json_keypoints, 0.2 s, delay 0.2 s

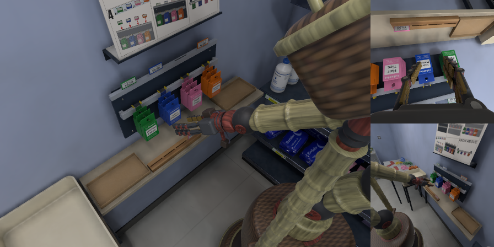R 420 318 215, 63 51 -58, -53 83 16, 64. Base. Camera -162 465 935, 62 -16 -77, -29 -96 -3
{"arm": {"points": [344.8, 256.4, 285.3, 442.6, 283.0, 208.5, 397.9, 352.9, 221.8]}, "base": [0.0, 0.0, 0.000]}

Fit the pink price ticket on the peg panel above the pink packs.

{"arm": {"points": [339.1, 234.4, 244.0, 442.0, 260.1, 173.8, 398.7, 331.0, 186.7]}, "base": [-0.1, 0.1, 0.000]}
